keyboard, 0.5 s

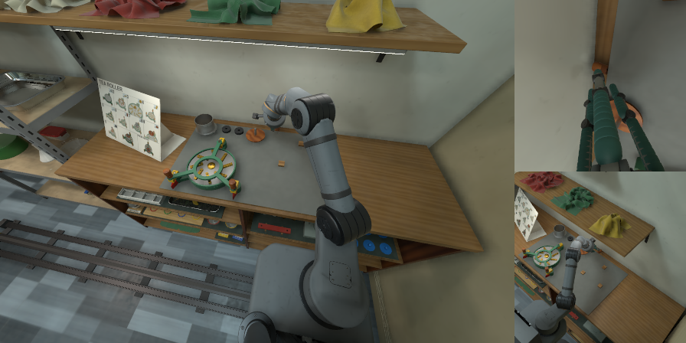R 98 605 759, 12 78 62, 63 42 -65, 39. Base. Camera 675, 0 81 59, 100 0 0

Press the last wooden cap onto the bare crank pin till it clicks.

> d4 s3 i1 q13 l15
